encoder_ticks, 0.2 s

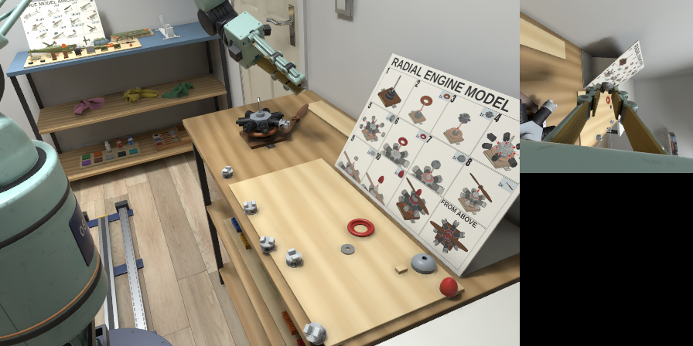R joints -38 52 109 -66 74 93, 714 160 992, 32 -86 -39, -21 -47 86, 28. Torso joints 166. Camera 292 -753 1353, 26 80 -53, 93 -36 -9
1614,2642,3293,1297,2885,3104,28,166

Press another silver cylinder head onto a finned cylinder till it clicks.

1611,2648,3237,1362,2900,3197,26,166
